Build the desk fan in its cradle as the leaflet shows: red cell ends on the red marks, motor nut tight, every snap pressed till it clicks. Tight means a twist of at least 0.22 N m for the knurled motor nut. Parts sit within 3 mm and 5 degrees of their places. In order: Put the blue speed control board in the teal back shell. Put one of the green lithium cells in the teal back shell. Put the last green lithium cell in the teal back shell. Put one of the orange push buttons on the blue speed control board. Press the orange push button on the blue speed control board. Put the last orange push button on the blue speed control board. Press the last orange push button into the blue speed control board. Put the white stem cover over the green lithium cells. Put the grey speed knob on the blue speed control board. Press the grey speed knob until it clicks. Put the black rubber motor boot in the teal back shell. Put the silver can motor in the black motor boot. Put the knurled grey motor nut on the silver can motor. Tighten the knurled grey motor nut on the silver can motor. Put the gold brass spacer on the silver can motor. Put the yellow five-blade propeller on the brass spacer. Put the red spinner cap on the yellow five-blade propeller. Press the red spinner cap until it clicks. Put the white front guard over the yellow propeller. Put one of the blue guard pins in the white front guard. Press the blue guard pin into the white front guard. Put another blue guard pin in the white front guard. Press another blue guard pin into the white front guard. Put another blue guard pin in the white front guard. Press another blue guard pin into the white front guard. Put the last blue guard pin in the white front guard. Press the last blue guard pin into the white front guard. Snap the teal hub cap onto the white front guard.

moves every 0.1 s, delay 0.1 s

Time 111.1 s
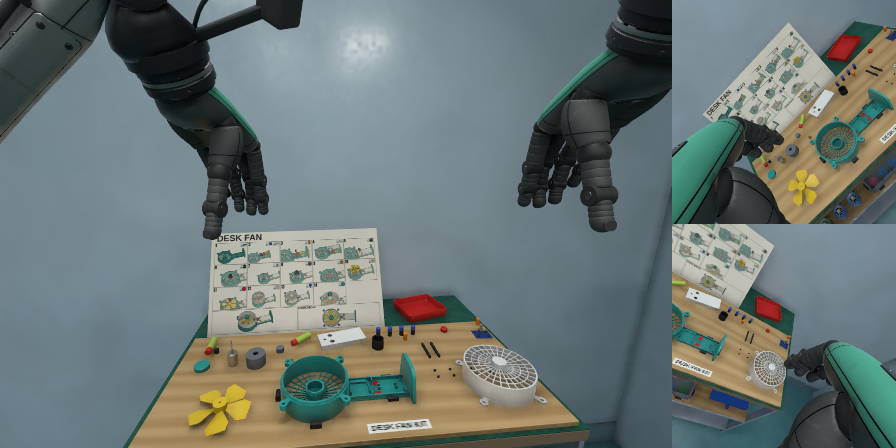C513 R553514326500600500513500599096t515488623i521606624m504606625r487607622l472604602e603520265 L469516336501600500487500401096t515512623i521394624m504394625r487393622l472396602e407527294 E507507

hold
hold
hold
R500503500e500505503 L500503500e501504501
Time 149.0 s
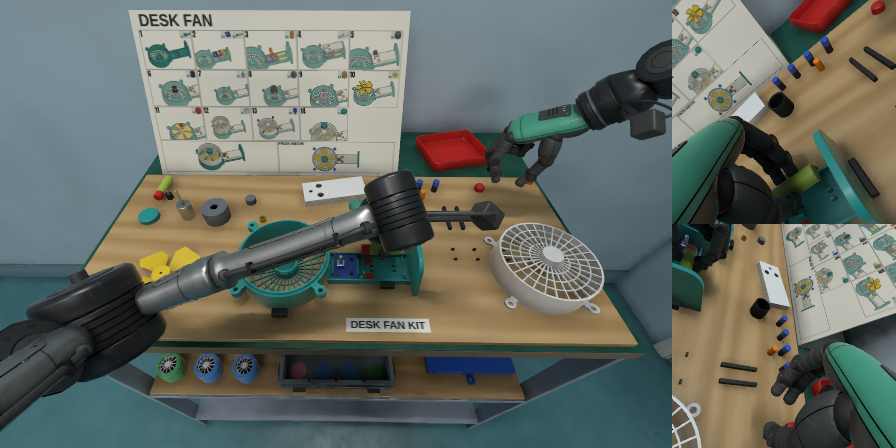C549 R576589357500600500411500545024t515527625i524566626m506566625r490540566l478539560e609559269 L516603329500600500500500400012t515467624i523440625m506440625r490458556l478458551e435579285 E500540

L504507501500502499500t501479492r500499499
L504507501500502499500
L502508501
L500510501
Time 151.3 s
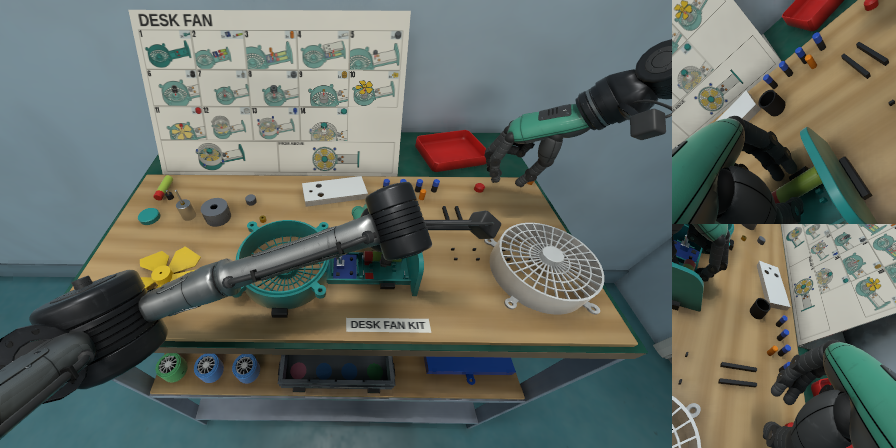C549 R576589357500600500411500545024t515527625i524566626m506566625r490540566l478539560e609559269 L517606329501600500500500400018t515470624i523437626m506436625r490460564l479461557e436580284 E500540

Lt500497500i500505500m500505500l500500501
hold
Lt500497500m500505500
Lt500497500
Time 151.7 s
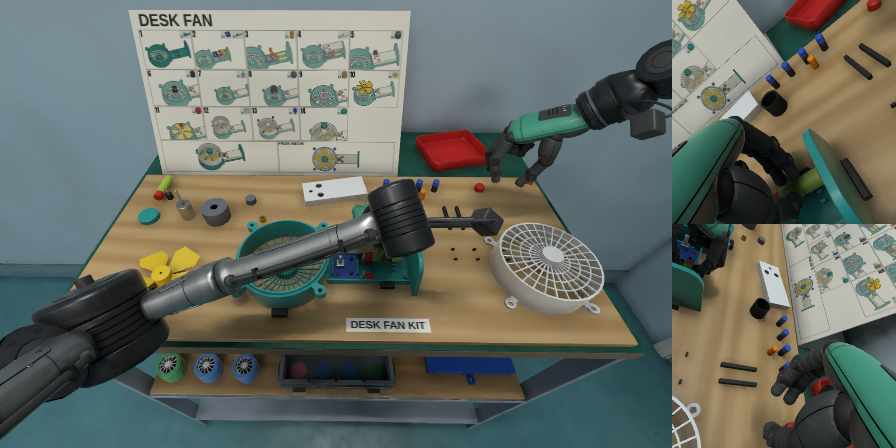C549 R576589357500600500411500545024t515527625i524566626m506566625r490540566l478539560e609559269 L517605329501600500500500400009t515466624i523443626m507441625r490460566l479461560e436580284 E500540

Lt500497500
Li500503499m500501499
Lt500495499i500504499m500503499r500500498l500500498
L500501499r500500497
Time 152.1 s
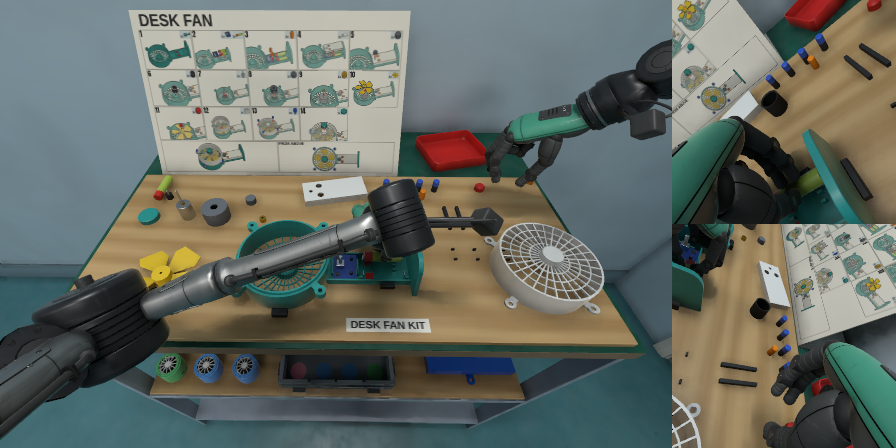C549 R576589357500600500411500545024t515527625i524566626m506566625r490540566l478539560e609559269 L517605329501600500500500400004t515463624i523445625m506444625r490460566l479461560e436580284 E500540

L500503499i500503499m500503499r500500497l501500497
L500507499t500502501i500497501m500499501r500500502l501500502
L500510499i500496501r500500502l500500502
L499512499t500503501i500496501r500500502l500500502
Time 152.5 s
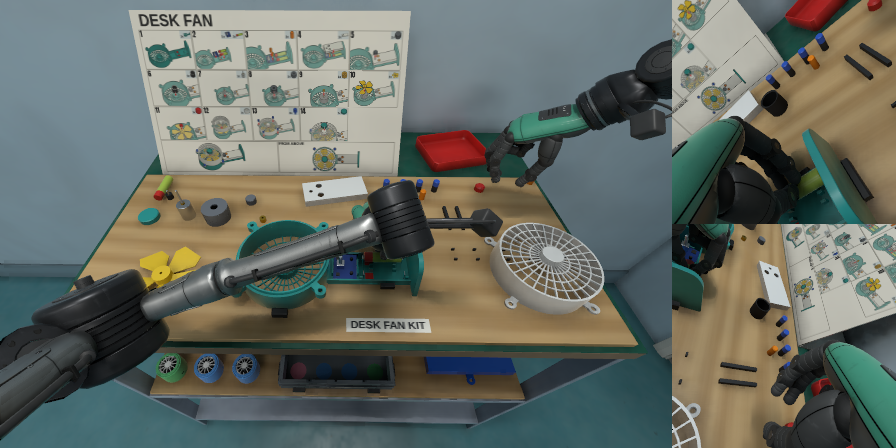C549 R576589357500600500411500545024t515527625i524566626m506566625r490540566l478539560e609559269 L517606329501600501500501400000t515460623i523446625m507444625r490460565l479461558e436580284 E500540

L498514500t500504501r500500501
L498512500i500498501
L498511500t500504502m499501500
Li500499500
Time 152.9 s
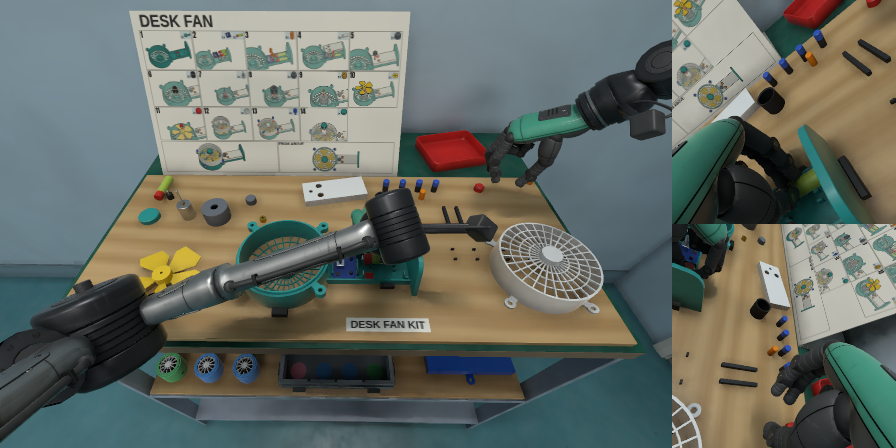C549 R576589357500600500411500545024t515527625i524566626m506566625r490540566l478539560e609559269 L517608330501600501500501400003t515461623i524442626m507443626r490460566l479461559e436581284 E500540

Lt499504502i500500499
Li501501499m500502499
L498509500t499505502
L497497500t499506502i500502500
L494485502499498501500t499510502i499498500m500499499e499492506
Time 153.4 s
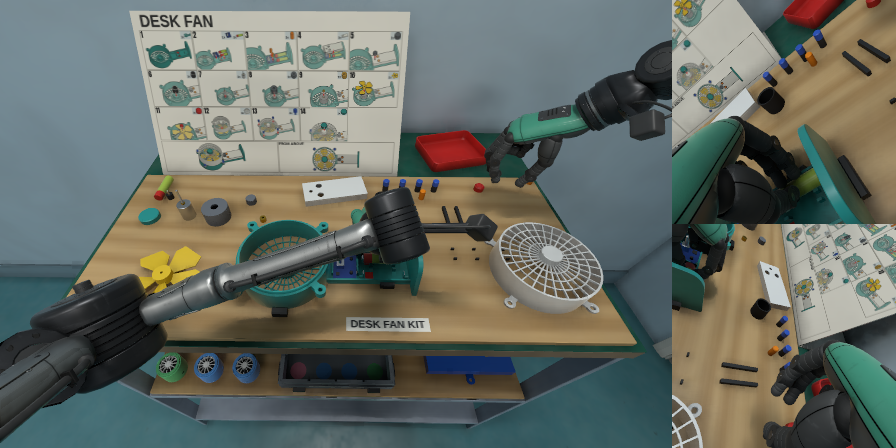C549 R576589357500600500411500545024t515527625i524566626m506566625r490540566l478539560e609559269 L517608329501600500500500400005t515462625i524443625m506442626r490460566l479461559e436581284 E500540

L483474507499494501500t499515500i499492500m500492499
L471468513500489500500t500513499i500487500m500486500
L458475516500484500500t501507498
L451484520500481500500t501502499
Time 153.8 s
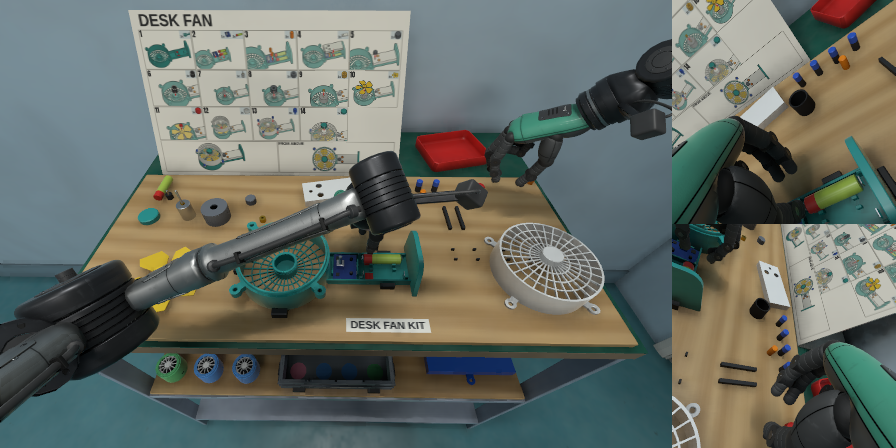C549 R576589357500600500411500545024t515527625i524566626m506566625r490540566l478539560e608559269 L506597334501600500514500401031t515477625i524432625m506431625r490460566l479461559e432577286 E500540

L448491521500479500500
L447495522500479501500e478495497
L447497522500479501500e478494497
L447498523500479501500e479495497
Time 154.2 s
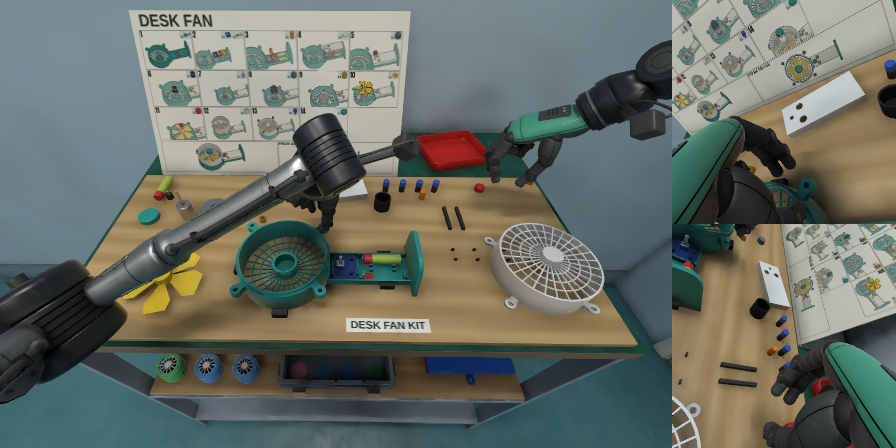C549 R576589357500600500411500545024t515527625i524566626m506566625r490540566l478539560e609559269 L485595342501600500542500409032t515477624i524430625m506429625r490460566l479461559e422576284 E500540

L447501522500479500500e481497496
L447502522500480500500
L447502522500480501500
L447501522500479501500
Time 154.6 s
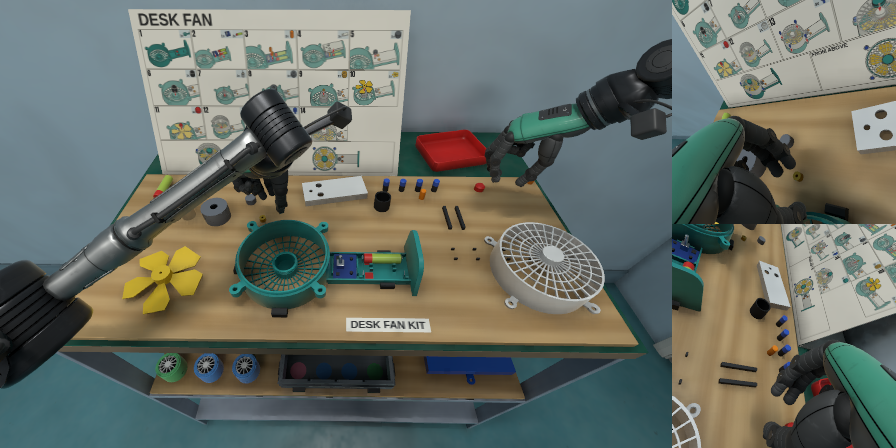C549 R576589356500600500411500545024t515527625i524566626m506566625r490540566l478539560e609559268 L463595351501600500566499425032t515477624i524430625m506429625r490460566l479461559e415574282 E500540

L447502522500479501500
L447502522500479500500
L447502522501480500500e491491501
L447502522501479500500e493489503
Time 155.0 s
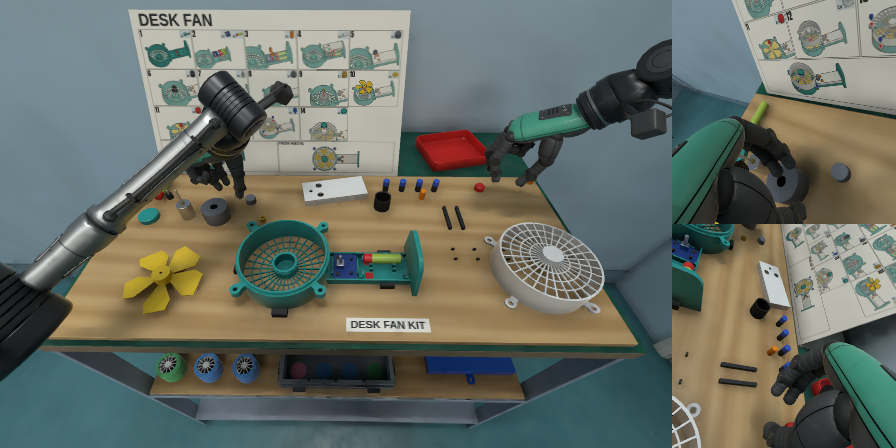C549 R576589356500600500411500545024t515527625i524566626m506566625r490540566l478539560e609559268 L442596360501600500585499447032t515477624i524430625m506429625r490460566l479461559e412572282 E500540

L447502522501479501500
L447503521500479501500
L447504522500480501500
L448505522501480500500
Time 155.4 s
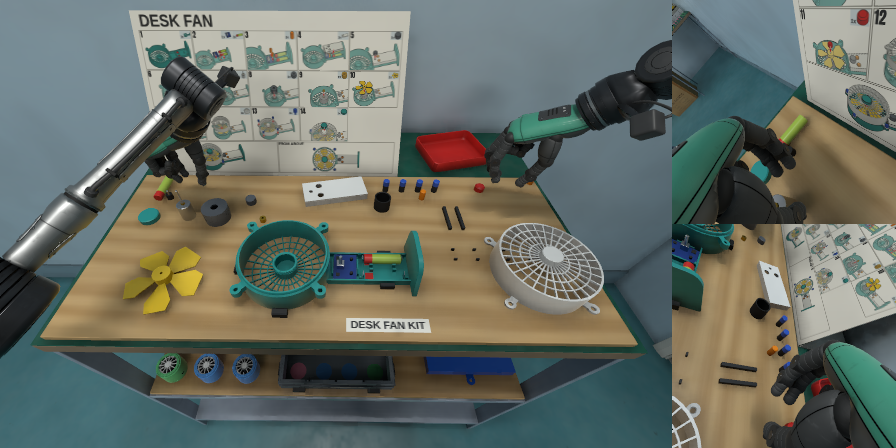C549 R576589357500600500411500545024t515527625i524566626m506566625r490540566l478539560e609559269 L420598368501600499597499474032t515477624i524430625m506429625r490460566l479461559e411568285 E500540

L451507520501481501500
L457508518501483501500
L470510513501488501500
L483510508501494501500
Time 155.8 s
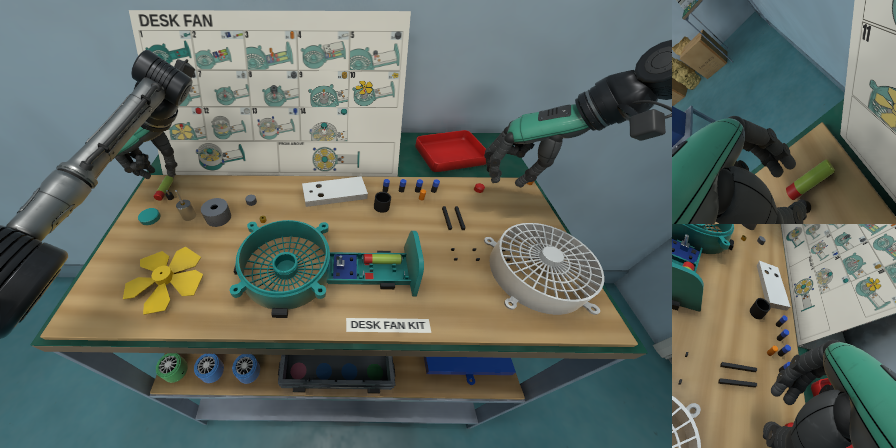C549 R576589357500600500411501545024t515527625i524566626m506566625r490540566l478539560e609559268 L403601375501600500600499497032t515477624i524430625m506429625r490460566l479461559e416562290 E500540

L494507503501498501500
hold
L501500500500500500500
hold
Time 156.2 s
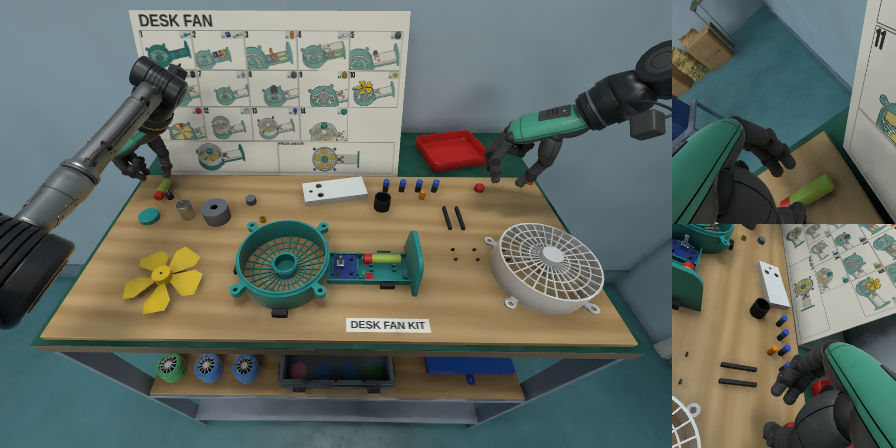C549 R576589357500600500411500545024t515527625i524566626m506566625r490540566l478539560e609559269 L401603376500600500600500499032t515477624i524430625m506429625r490460566l479461559e417561290 E500540

hold
hold
L501506499
L502513499
L502518499
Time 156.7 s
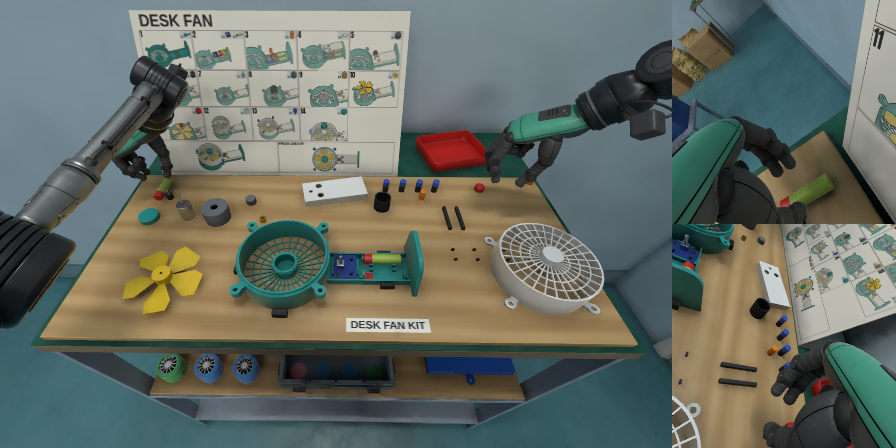C549 R576589357500600500411500545024t515527625i524566626m506566625r490540566l478539560e609559269 L401605376501600500600499499032t515477624i524430625m506429625r490460566l479461559e417562290 E500540

L501518500t500497500i500503500m500502500
L500514500t500495500i500505500m500505500
L500508500i500505500
L500503500t500496500i500505500m500505500
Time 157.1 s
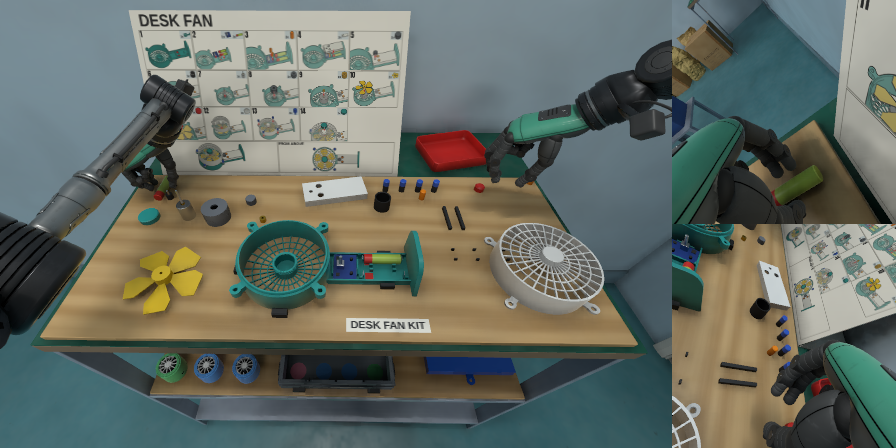C549 R576589357500600500411500545024t515527625i524566626m506566625r490540566l478539560e609559268 L402611376501600500600499499025t515474624i524434625m506433625r490460566l479461559e418564290 E500540

Lt500496500i500505500m500505500
Lt500496500i500505500m500505500
Lt500496500i500505500m500505500
Lt500496500i500501500m500505500
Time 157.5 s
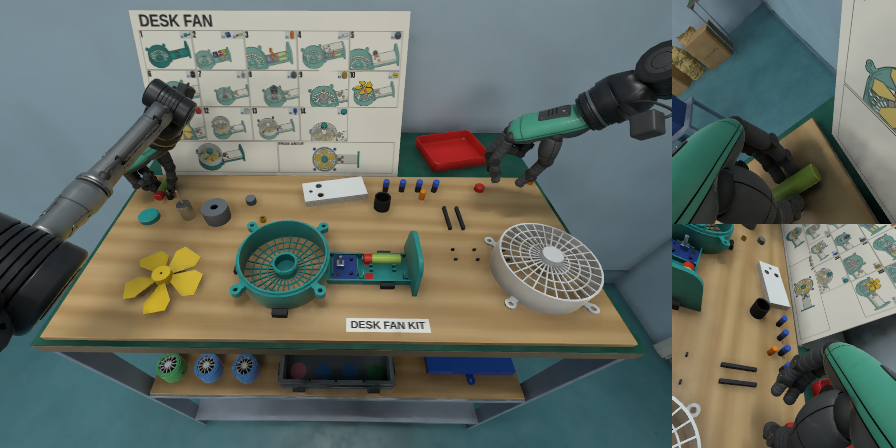C549 R576589357500600500411500545024t515527625i524566626m506566625r490540566l478539560e609559269 L402612376501600500600499499016t515469624i524439626m506438625r490460566l479461559e419564290 E500540

Lt500497499i499502499m500501499
Lt501488496i499506497m500504497r500500498l500500498
L500496499t501481493i498510496m500508495r500500497l501500497
L500487499t502479493i498511497m500509496r500500497
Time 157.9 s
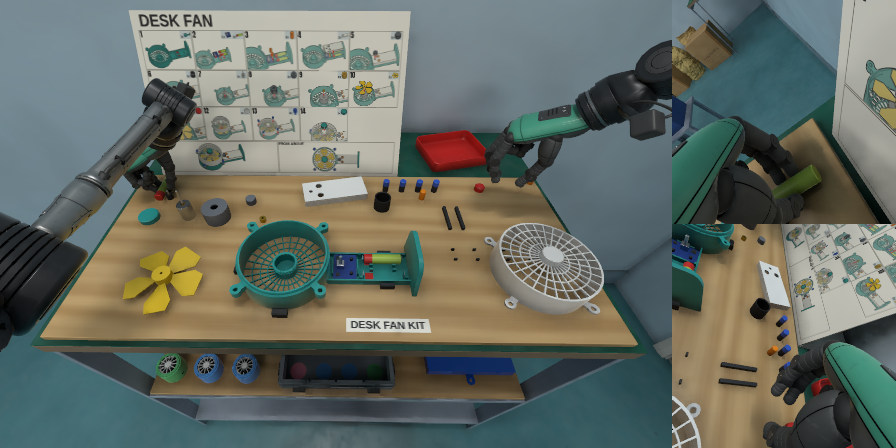C549 R576589357500600500411500545024t515527625i524566626m506566625r490540566l478539560e609559269 L402612376501600500600499499013t515468624i524440625m506440625r490460565l479461558e418564290 E500540

L503474498500501500500r500500497l501499497e491493500
L508461496500503500500r500500497e488491499
L519457491500507500500t502481493m499509496r500500497l500500498
L533462484500513500500r500500497l500500498
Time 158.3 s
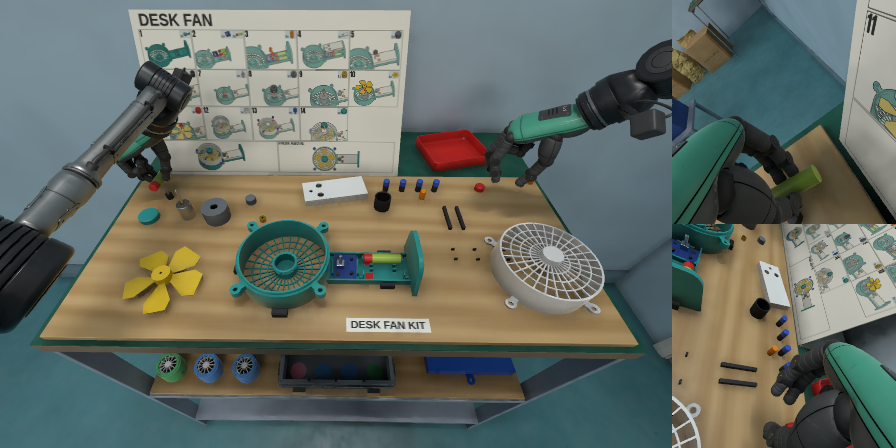C549 R576589356500600500411500545024t515527625i524566626m506566625r490540566l478539560e609559268 L404600375500600500600500496012t515467624i523440626m507440625r490460561l479460555e414561289 E500540

L543473478499517500500
L549481475499519500500r500499497l500499498e488509489
L551488475499520499500e484498492
L552494474499521499500e483491494
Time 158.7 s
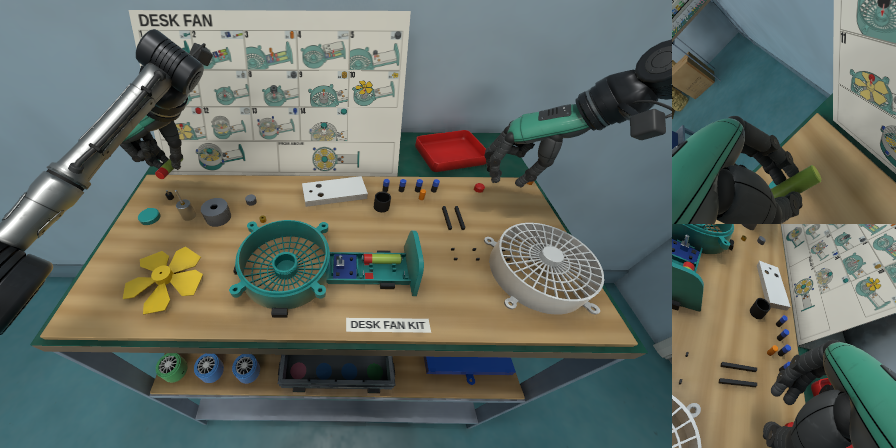C549 R576589357500600500411500545024t515527625i524566626m506566625r490540566l478539560e609559269 L421589367500600501596500473012t515467624i523440626m506440625r490459558l479460553e408564285 E500540

L552498473499521499500r500499499l500499499e488492497
L553500473499521499500e495497498
L553501474499521500500e502502500
L553502475499521500500i498511496r499499499e507505502
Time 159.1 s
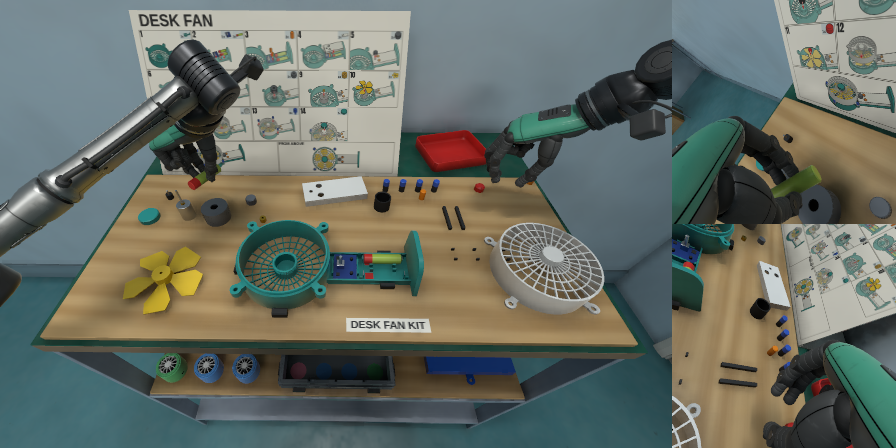C549 R576589357500600500411500545024t515527625i524566626m506566625r490540566l478539560e609559269 L442588357500600501585500447012t515467624i523440626m506440625r490459557l478459551e406562284 E500540

L553504474499521499500e510507503
L553503474499520499500e512507504
L552502474499520499500e514506505
L552502474500521500500e516506506
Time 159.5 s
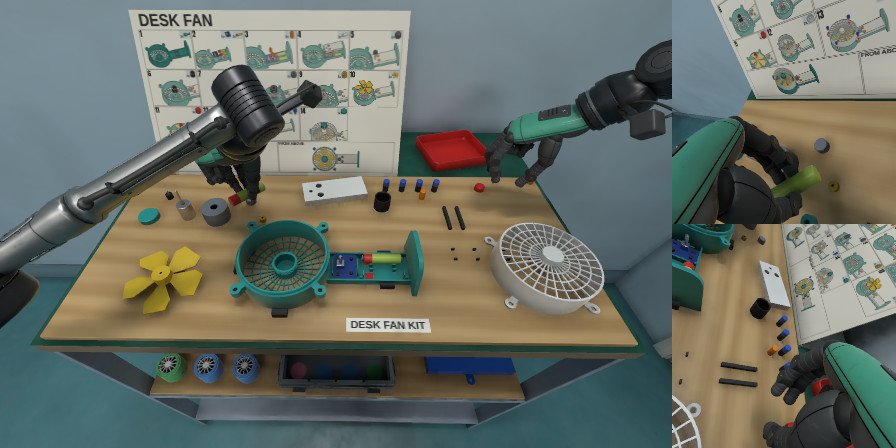C549 R576589357500600500411501545024t515527625i524566626m506566625r490540566l478539560e609559269 L464589346500600500566500425012t515467624i523440626m506440625r490458556l478459551e410565285 E500540

L552503475500521500500e518506506
L552504475500520500500e520505506
L552505475499520499500e522505506
L551506474499521499500e523505506
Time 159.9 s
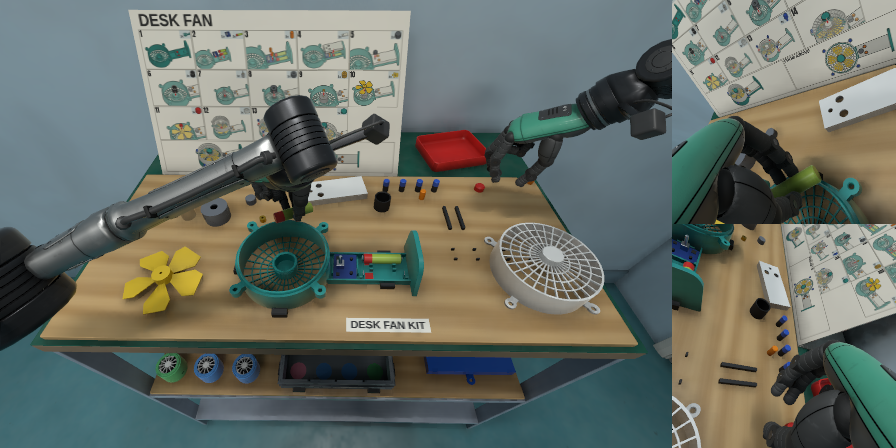C549 R576589357500600500411500545024t515527625i524566626m506566625r490540566l478539560e609559269 L485591337500600500542501409012t515467624i523440626m506440625r490458556l478459551e418567288 E500540

L551509474500520499500e523506505
L550511475500520499500e524506504
L547516477500519500500e523506502
L541521480500516500500e520508500
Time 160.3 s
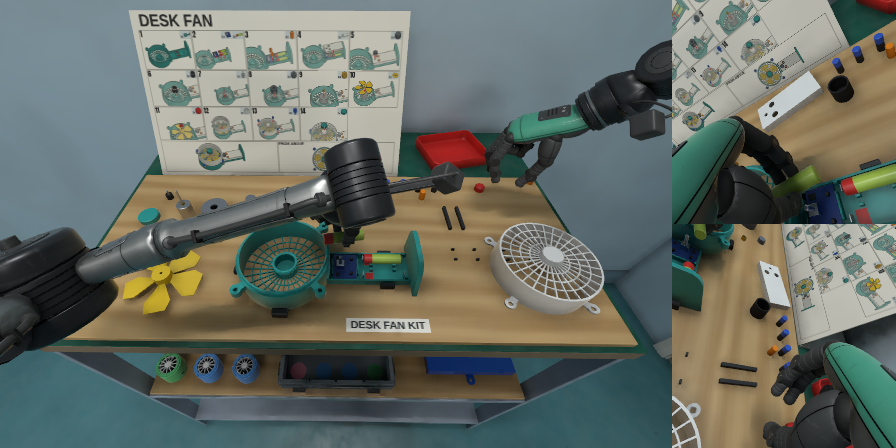C549 R576589357500600500411501545024t515527625i524566626m506566625r490540566l478539560e609559269 L505595326500600500515500401012t515467624i523440626m506440625r490458556l478459551e428570290 E500540

L530523485500512499500e514508498
L516522491499507499500
L505516497
hold
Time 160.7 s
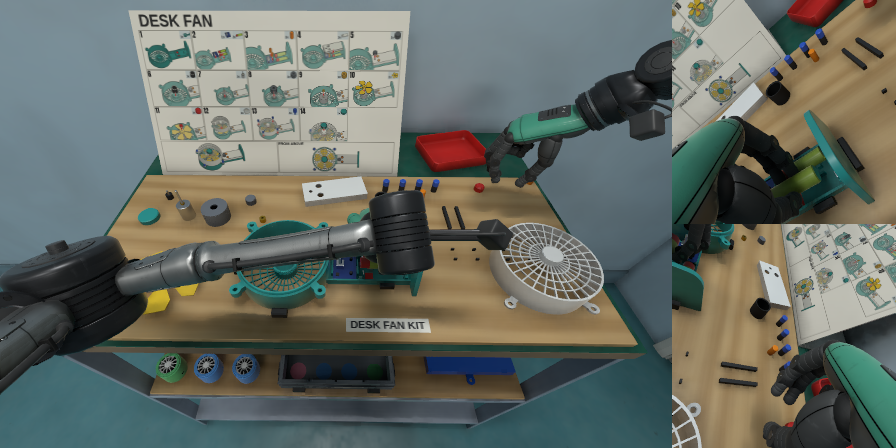C549 R576589357500600500411500545024t515527625i524566626m506566625r490540566l478539560e608559269 L516604321500600499500499400012t515467624i523440626m506440625r490458556l478459551e432573289 E500540

hold
hold
hold
L502501500501499497500
L504503501501499494500
